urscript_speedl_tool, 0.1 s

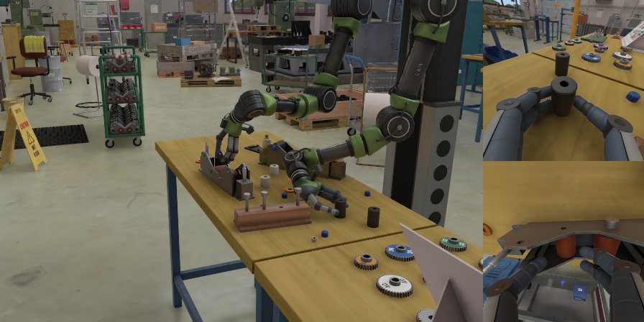R -70 499 1639, -34 94 2, 45 18 -88, 50, tips 0 -35 146, 12 33 147, -12 32 146. L 289 571 1319, 71 35 -61, -66 0 -76, 26, tips 0 21 144, 12 -23 147, -12 -22 146. Base. Camera 595, 0 30 95, 100 0 0

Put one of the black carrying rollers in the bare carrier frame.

speedl(in_tool([0.000, 0.000, 0.000, 0.00, 0.00, 0.00]), a=5) # right
rq_move(154) # right
set_thumb([0.000, 0.000, 0.000]) # right
set_index([0.000, 0.000, 0.000]) # right
set_middle([0.000, 0.000, 0.000]) # right
speedl(in_tool([0.011, -0.001, -0.004, 0.00, 0.00, 0.00]), a=5) # left
rq_move(232) # left
set_thumb([0.000, 0.000, 0.000]) # left
set_index([0.000, 0.000, 0.000]) # left
set_middle([0.000, 0.000, 0.000]) # left
set_base([0.000, 0.000, 0.00])
